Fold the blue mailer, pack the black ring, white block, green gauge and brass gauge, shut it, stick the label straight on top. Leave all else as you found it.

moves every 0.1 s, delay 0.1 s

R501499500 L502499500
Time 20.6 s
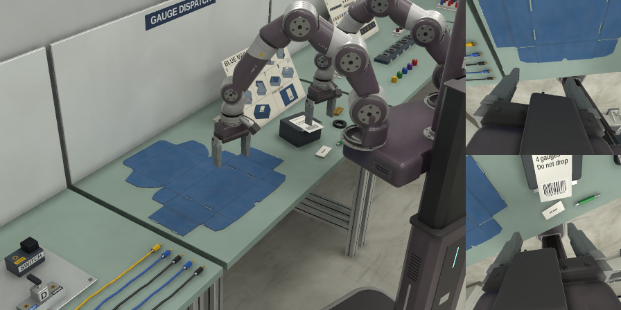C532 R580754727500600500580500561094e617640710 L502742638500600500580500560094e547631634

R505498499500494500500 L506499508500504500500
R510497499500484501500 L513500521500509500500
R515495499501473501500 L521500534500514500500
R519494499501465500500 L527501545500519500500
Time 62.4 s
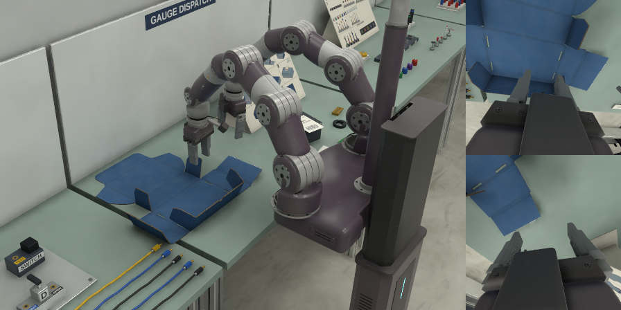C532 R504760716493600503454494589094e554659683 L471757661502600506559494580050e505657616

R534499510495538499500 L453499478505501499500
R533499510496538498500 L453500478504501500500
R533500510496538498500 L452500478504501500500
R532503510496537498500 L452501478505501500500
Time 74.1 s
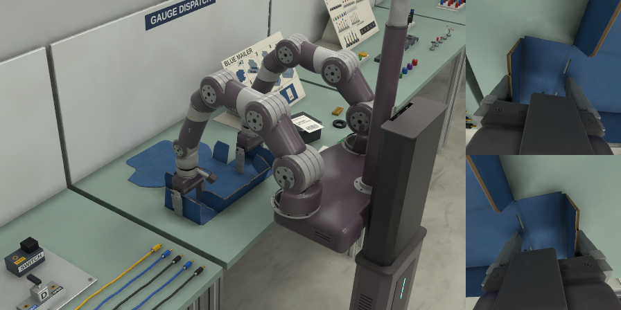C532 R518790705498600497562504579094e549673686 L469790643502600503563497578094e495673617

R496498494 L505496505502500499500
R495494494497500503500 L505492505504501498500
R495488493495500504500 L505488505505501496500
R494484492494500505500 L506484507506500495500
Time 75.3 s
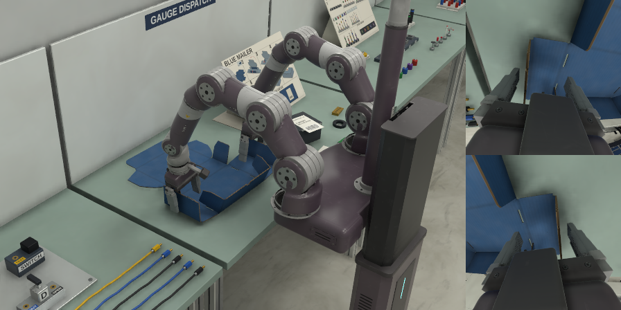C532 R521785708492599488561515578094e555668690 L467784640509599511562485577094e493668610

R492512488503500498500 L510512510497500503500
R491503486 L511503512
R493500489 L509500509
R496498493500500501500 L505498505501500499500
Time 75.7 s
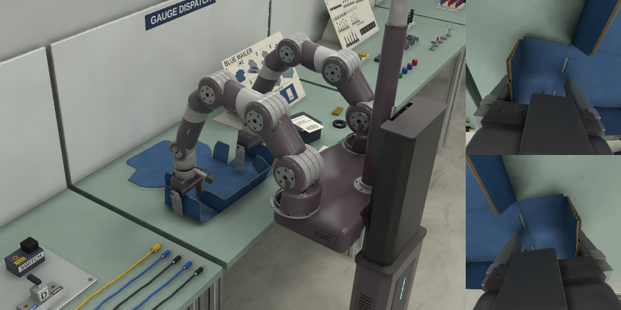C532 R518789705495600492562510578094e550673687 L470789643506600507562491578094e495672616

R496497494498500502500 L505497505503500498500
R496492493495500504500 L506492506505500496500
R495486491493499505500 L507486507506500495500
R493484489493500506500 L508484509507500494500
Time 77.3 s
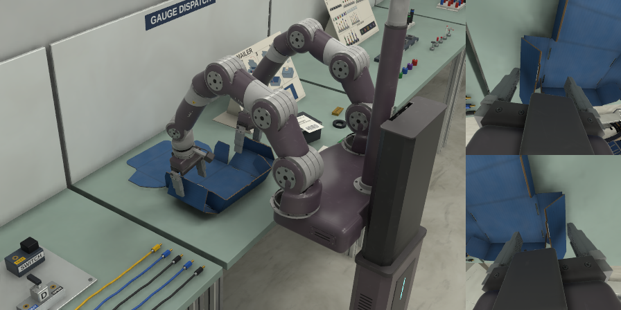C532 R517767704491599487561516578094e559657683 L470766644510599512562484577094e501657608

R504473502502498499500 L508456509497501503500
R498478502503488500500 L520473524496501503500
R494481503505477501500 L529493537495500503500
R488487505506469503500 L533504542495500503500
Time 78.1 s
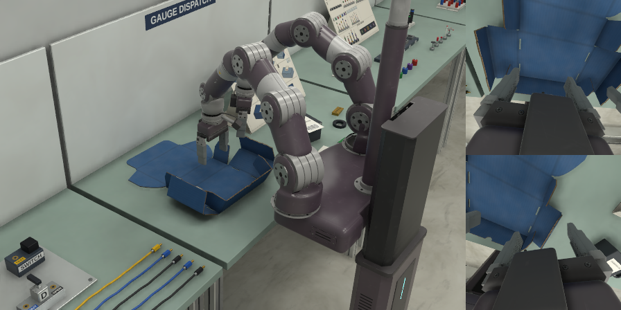C532 R508756709492600497490502599094e557655679 L489757669500600500563500578094e517655623

R481505506508461500500
R480506506508461500500
R481506506507463500500
R485505505506470500500
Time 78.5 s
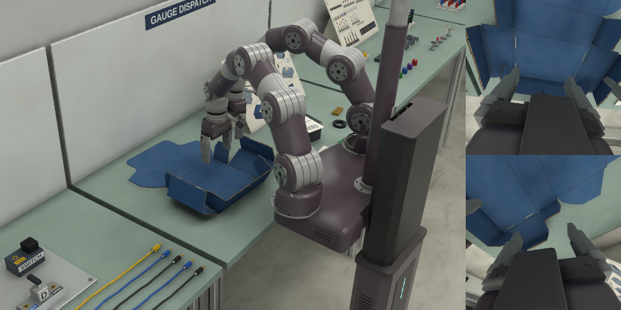C532 R499759712493600504436492576094e551660680 L490757669500600500563500578094e517656623

R490503504505479500500
R495501501503489500500
hold
hold
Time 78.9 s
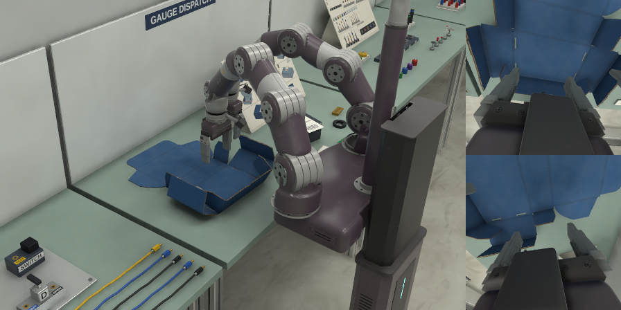C532 R496760713492599507421490561094e549662680 L490757670500600500563500578094e517656623

hold
R497508501499500499500 L500508500
R494518503498500498500 L500518500
R493527504498500498500 L500527500
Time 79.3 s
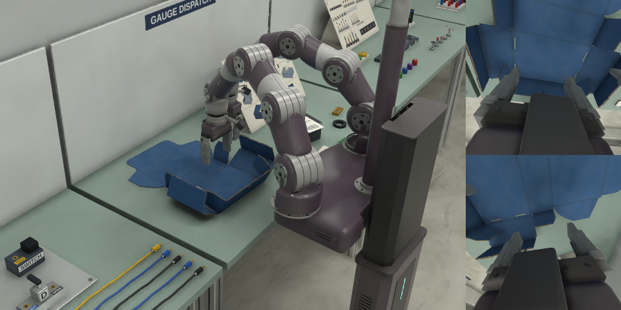C532 R495764714494600505421492561094e547666681 L490761670500600500563500578094e516658625

R495531504498500498500 L500532500
R498527502 L500534500
R500521499500500500500 L500534499
R501517498 L501534499
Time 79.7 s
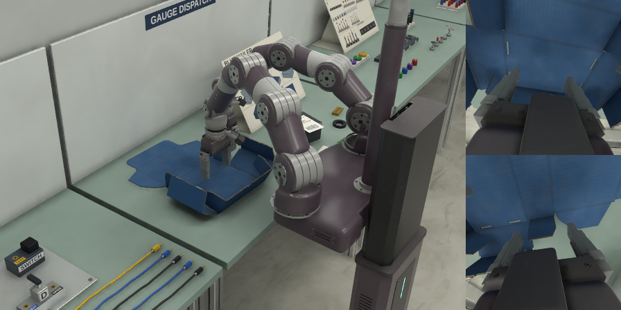C532 R493776715496600503421495561094e542676684 L489776670500600500563500578094e513668630

R501515499 L501533499
R500508500 L500526499
L500519499
L501513499
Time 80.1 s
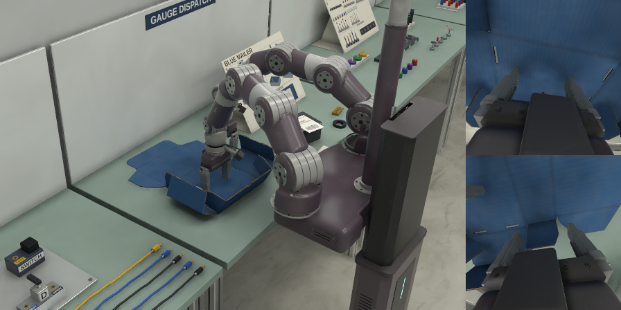C532 R493781715496600503421495561094e541679685 L489788670500600500563500578094e511675633

R502499498 L501509499
R506499495 L501507499
R509499492 L501509499
R509496492 L501510499
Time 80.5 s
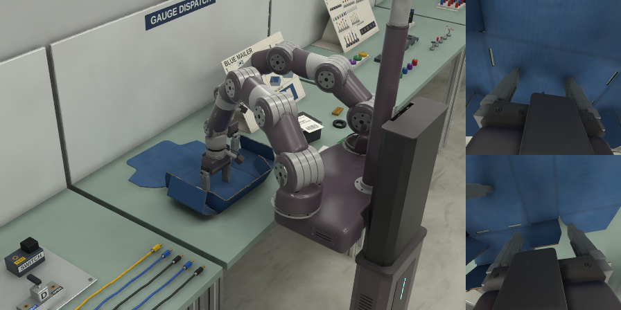C532 R496781713496600504421494561094e542677684 L489790670499600500563500578094e511678634

R509492493
R510489492
R514488489
R518489486499500497500
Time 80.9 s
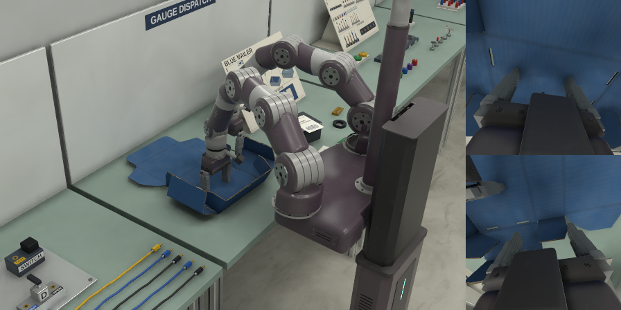C532 R499776710494600504421493561094e544672682 L489790670500600500563500578094e511678634

R521490484497500496500
R522491484495498494500
R522490484494496492500
R522493483493495490500
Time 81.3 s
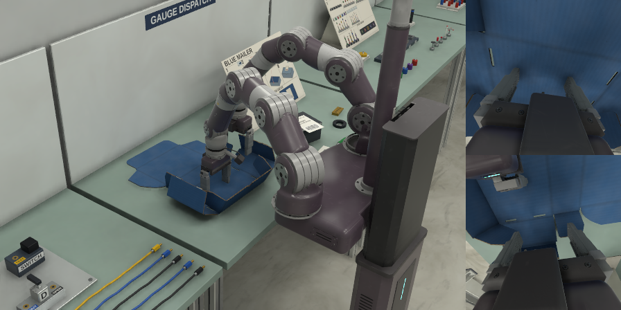C532 R509771703502600499419502559094e549664679 L489790670499600500563500578094e511678634

R522497484492494489500
R521502485493494491500
R518505487496495494500
R511506492500497500500
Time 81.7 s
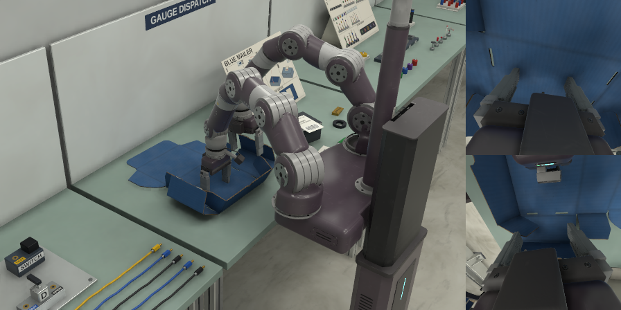C532 R517771697514599492416516552094e549663678 L489790670500600500563500578094e511678634

R503506497504500506500
R497504500505504508500
R495504500504507507500
R494505500504508506500
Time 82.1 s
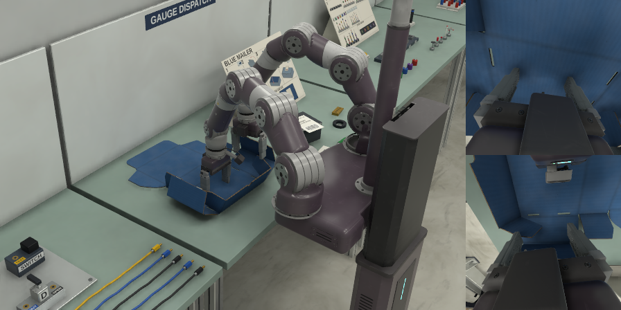C532 R518772696506600497416507554094e551661677 L489790670499600500563500578094e511678634

R494506500503508504500
R497507499502505503500
R499507499501502502463
hold
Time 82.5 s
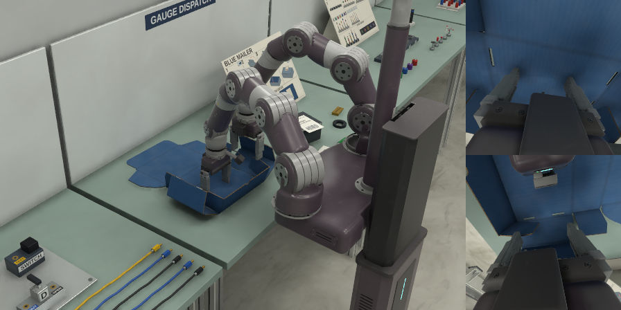C532 R516772696502600499421502561078e552660676 L489790670499600500563500578094e511678634

hold
hold
L501508499
R499504500501501500500 L500495498
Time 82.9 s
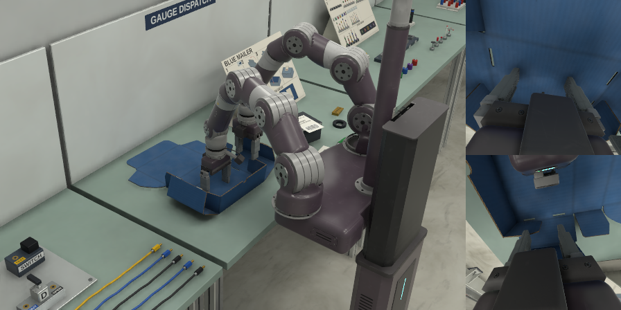C532 R516773696501600500421501561056e552660676 L489790670500600500563500578094e511678634

R499506500501502500500 L499478498
L499456498
R502502498 L500444496
L499440495501499500500
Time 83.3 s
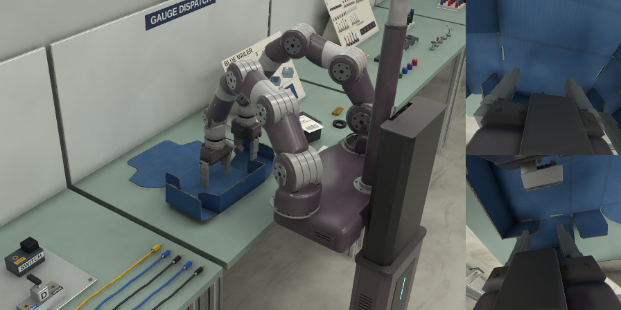C532 R515774696501600500422501562056e551661675 L489774669500600500563500578094e513666628

L495441494502499500500
L488447487508498499500
L481455477515497498481
L474467466518497498500
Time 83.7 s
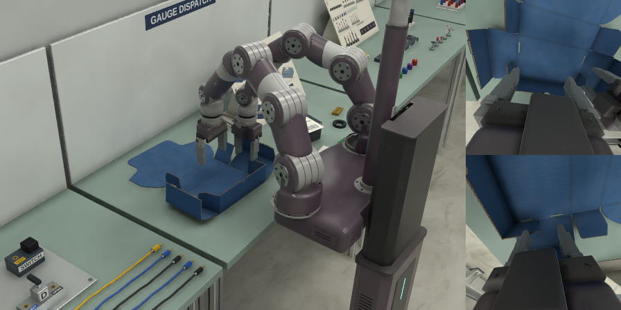C532 R515774696501600500422501563056e551661675 L485754665500599510561492579094e516653619

L470479458519497498500
L468485456519497498500
L467486456518497498500
L468486456518497498500
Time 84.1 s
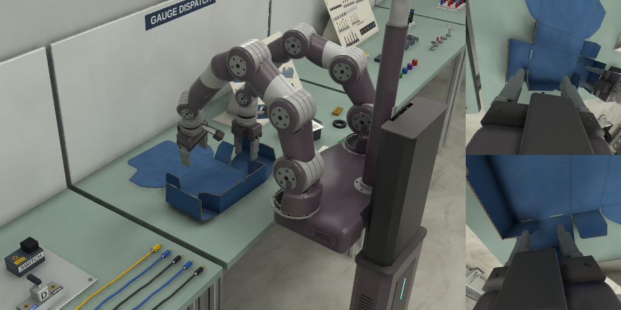C532 R515774696501600500422500562056e551661676 L470744645502590543556464574075e512644594

L470486458517497498500
L475489466514497499500
L482492476510498499500
L492496488505499499500
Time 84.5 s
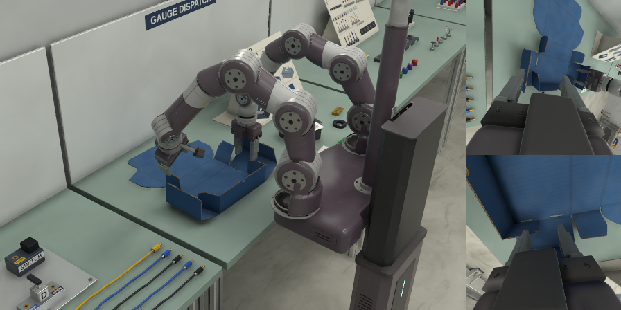C532 R515774696501600500422500562056e551661676 L460739630502580561553448567075e508645584

hold
hold
hold
L501499500
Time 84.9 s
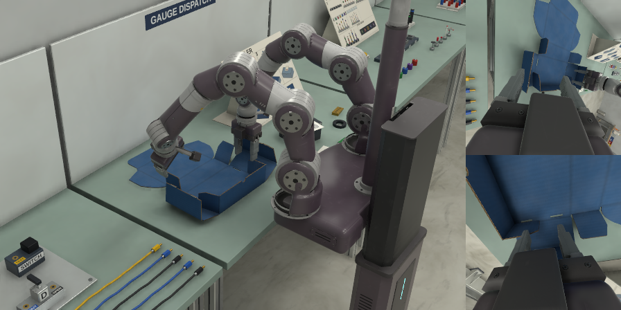C532 R515774696501600500422500563056e551661676 L459738628502578563552446566075e506646581

hold
hold
L502499501
hold
hold
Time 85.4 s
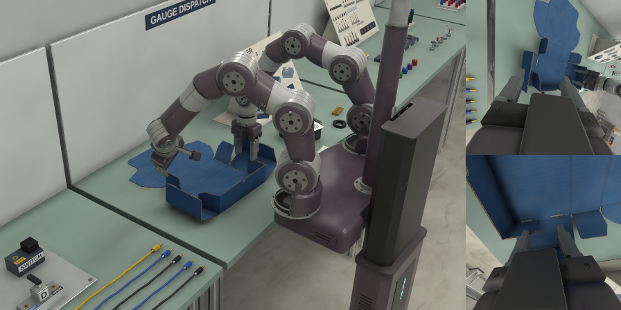C532 R515774696501600500422500563056e551661676 L459738629502578563552446566075e506646581

hold
L501500500
L501503500
Re502503499 L501506500e497505500
R502501500e504505498 L501509499e498509500
Re505505498 L501512499e499513500
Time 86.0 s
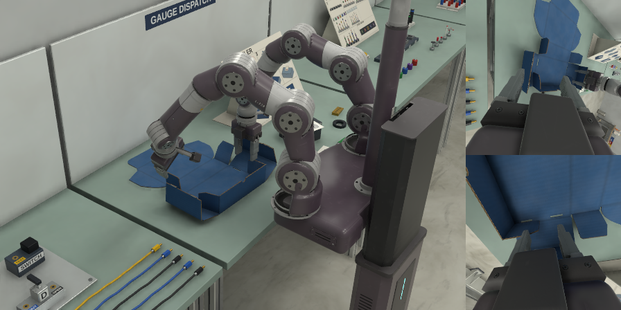C532 R515774696501600500422500563056e552662675 L459741629502578563552446566075e506648582

Re504505498 L501514500e498514500
Re504505498 L502515501e497514500
Re504505498 L502513500e498513500
Re504506498 L501510500e499512500
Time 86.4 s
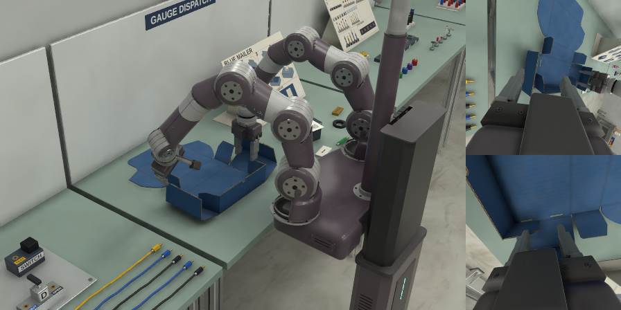C532 R515774696501600500422500563056e554664674 L459747629502578563552446566075e505654582

Re504506498 L501510500e500512500
Re504506498 L501511500e499512500
Re504506498 L501510500e499511500
Re504506498 L501509500e500511500
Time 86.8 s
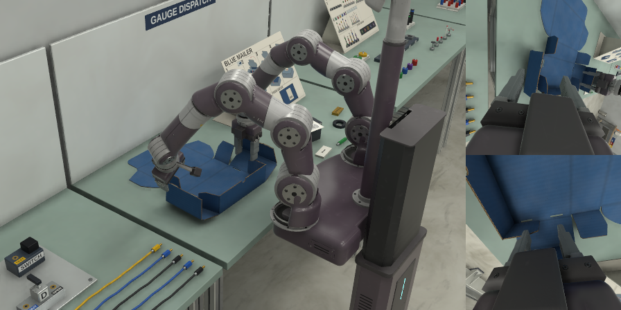C532 R515774696501600500422500562056e556666673 L459752629502578563552446566075e505659582

Re504506498 L501510500e500511500
Re504506498 L501509500e499511500
Re504506498 L501508500e500510500
Re504506498 L501509500e500511500
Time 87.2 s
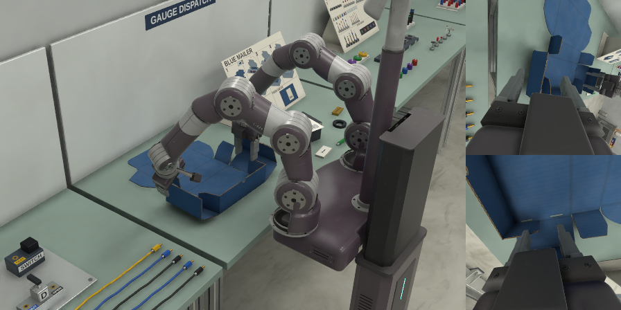C532 R515774696501600500422500562056e558668672 L459757629502578563552446566075e505664582

R501502499e504506498 L501510500e499511500
Re503506498 L501509500e499510500
Re503506499 L501508500e500510500
Re503506499 L501508500e500510499
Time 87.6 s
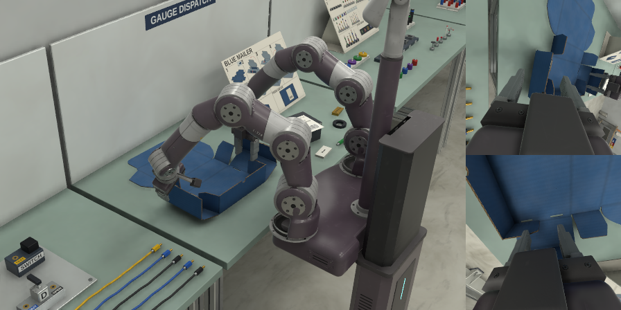C532 R515774696501600500422500562056e560670671 L458761629502578563552446566075e505668582

Re503506499 L502507500e500509499
R501503500e503506499 L501504500e501507499
Re502505499 Le502505499
R502502500
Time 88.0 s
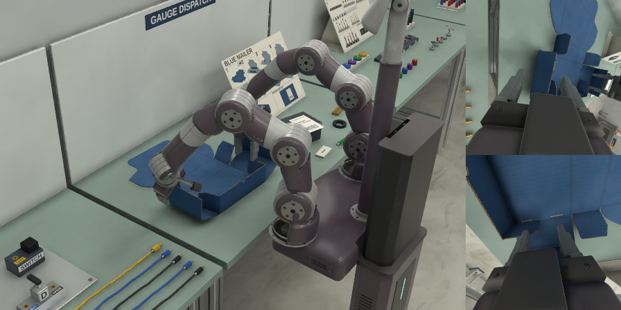C532 R515774696501600500422500562056e562672670 L459764629502578563552446566075e506671582

hold
hold
hold
R501501499 L501498499
R501496499e499495501 L501493499e499494500
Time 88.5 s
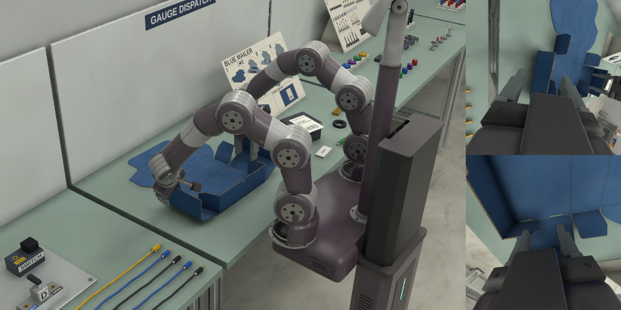C532 R515774696501600500422500563056e562672670 L458764629502578563552446566075e506671581

R502488500e499486501 L501486500e499486500
R501479500500500501500e500480501 L502479500e499480500
R501473500e502477499 L502474500e501477500
R501473500e502477499 L501473500e502477500
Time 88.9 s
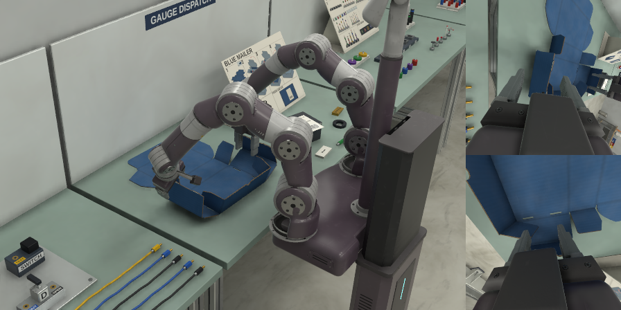C532 R515768696500600500422500562056e562667670 L459757629502578563552446566075e506666581

R501476500e500479500 L501476500e500479500
R501479500e499480501 L501479500e499480500
R501480500e499480501 L501479500e499480500
R501480500e499480500 L501479500e499480500
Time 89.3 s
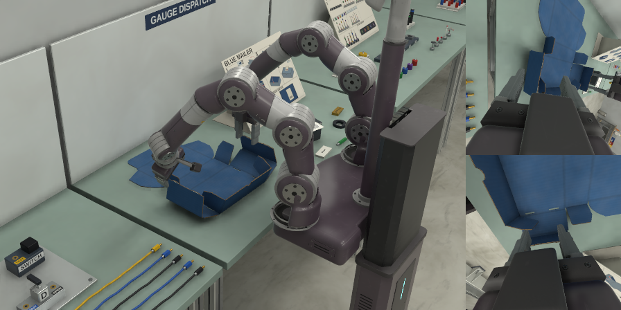C532 R515756696500600500422500562056e562655670 L459745629502578563552446566075e507653581

R501482499e498481501 L501482499e497482500
R501489499e497486502 L501489499e496487501
hold
hold
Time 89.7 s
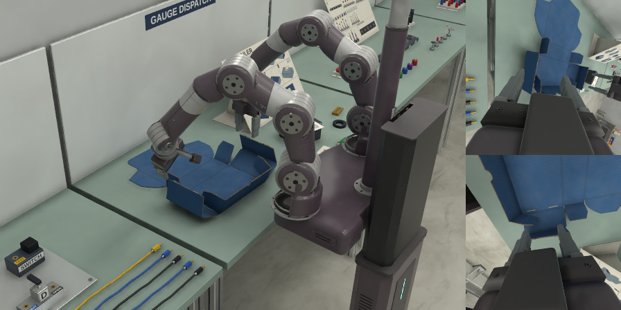C532 R515751696500600500422500562056e562649670 L459740628502578563552446566075e506648581

hold
hold
hold
R492505511501500501538 L507496508495502501519
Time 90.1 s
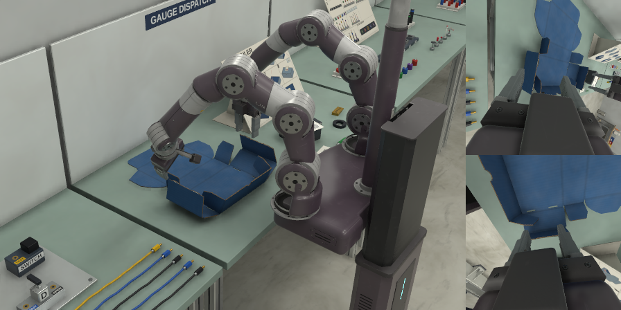C532 R515751696500600500422500563056e562649670 L459741629502578563552446566075e506648581

R481511523502500502500 L514494517489503502500
R473517533502500504500 L521499528483503503500
R468519539503500505500 L528505536480504503500
R473517534503500504500 L531508539479504503500
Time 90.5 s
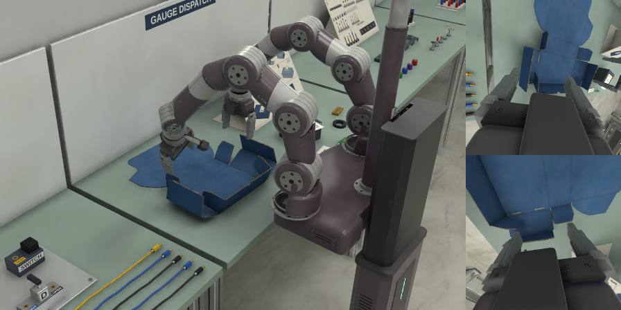C532 R504758709496600503422495562094e553659678 L467741640502591542557464574094e512644591

R480512524503500503500 L531509539479504503500
R490505512 L531513536480505502500
L531517534480505501500
L531521533484503501500
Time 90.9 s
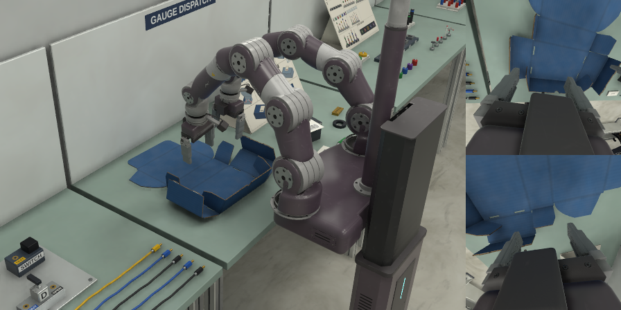C532 R498762715494600505422492562094e550664681 L480747657500599511563492577094e515647609

L530524531489502501500
L524521524495501500500
L517515517
R500499498 L509508508501500499500
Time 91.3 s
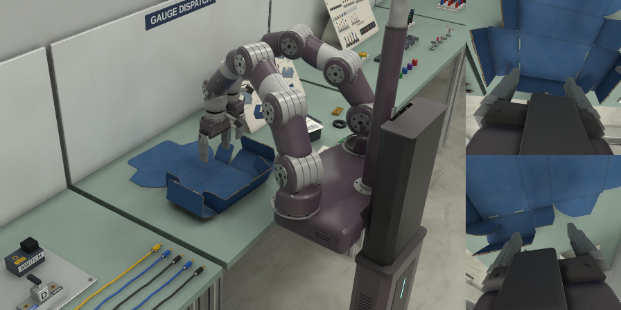C532 R499762716494600505422492562094e550664681 L490756669499600499565501576094e518656622

hold
hold
hold
L501499499
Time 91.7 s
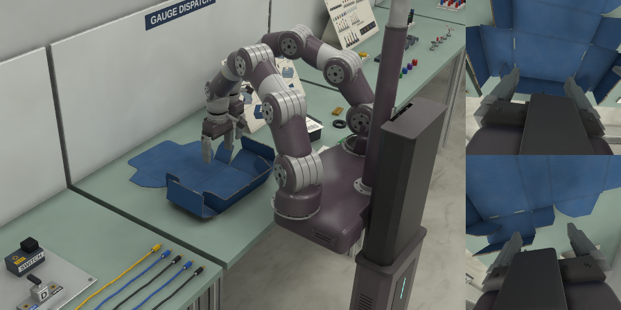C532 R498762715494600505422492562094e550664681 L491757670500600500565500576094e518656623

hold
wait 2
L500499498
hold
L501499499
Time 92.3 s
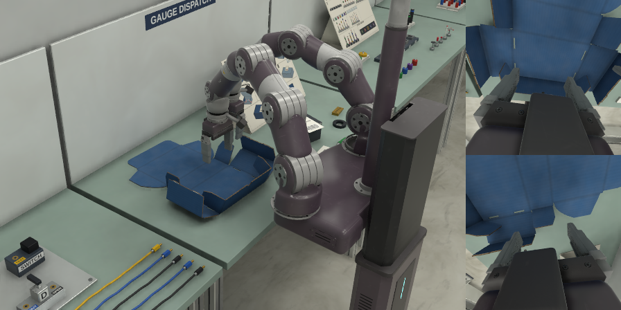C532 R498762715494600505422492562094e550664681 L491757669500600500565500576094e518656622

hold
R500504500 L501504499
R498513502 L500513499
R497523503499500499500 L499522499
R497530502498500498500 L499529500500499500500
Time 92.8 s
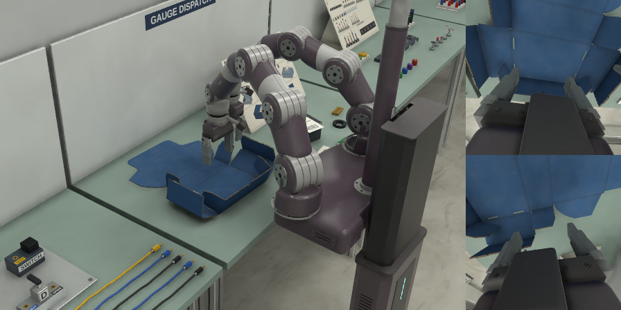C532 R498766716494600505422492562094e547669683 L491761669500600500565500576094e516659624

R498530501 L499533500
R500524500 L499534499
R501518499 L500534499
R501515499 L501534498
